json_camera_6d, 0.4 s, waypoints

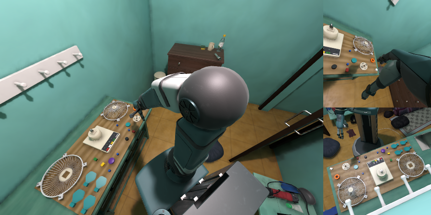R -146 37 712, -1 65 76, -54 -64 54, 96, tips 15 -12 123, 21 106 124, 4 106 125. Base. Camera 1666, 0 -64 -77
{"arm": {"position": [-0.146, 0.037, 0.712], "rotation": [-0.838, 0.412, -0.357, -0.545, -0.642, 0.539], "gripper": 0.096, "thumb": [0.015, -0.012, 0.123], "index": [0.021, 0.106, 0.124], "middle": [0.004, 0.106, 0.125]}, "base": [0.000, 0.000, 0.000]}

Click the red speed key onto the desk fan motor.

{"arm": {"position": [-0.145, 0.037, 0.711], "rotation": [-0.839, 0.412, -0.356, -0.545, -0.643, 0.538], "gripper": 0.096, "thumb": [0.015, -0.012, 0.123], "index": [0.021, 0.106, 0.124], "middle": [0.004, 0.106, 0.125]}, "base": [0.031, 0.000, 0.010]}
